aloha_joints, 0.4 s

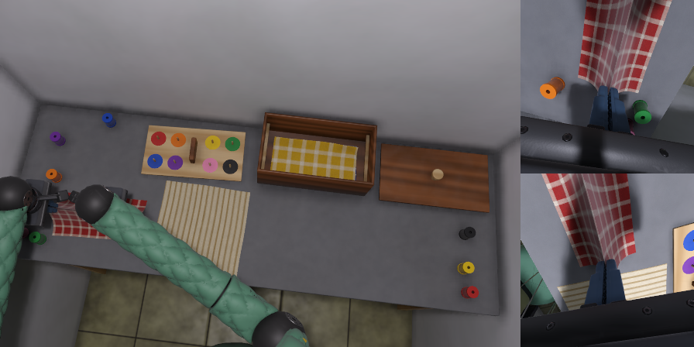R joints 24 -6 -53 83 10 -99 -29, 631 249 93, 11 -1 -99, 99 -12 11, 2. L joints 3 30 -5 102 30 -95 -86, 653 443 91, 10 -1 -99, -99 11 -10, 2. Torso joints 938. Camera 363 -103 1288, 30 -1 -95, -2 -100 1
[0.055, 0.530, -0.091, 1.780, 0.526, -1.649, -1.500, 0.02, 0.425, -0.110, -0.925, 1.454, 0.180, -1.736, -0.508, 0.02, 0.938]

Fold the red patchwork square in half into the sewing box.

[0.051, 0.521, -0.083, 1.893, 0.517, -1.678, -1.461, 0.05, 0.430, -0.058, -0.930, 1.596, 0.155, -1.806, -0.501, 0.00, 0.938]
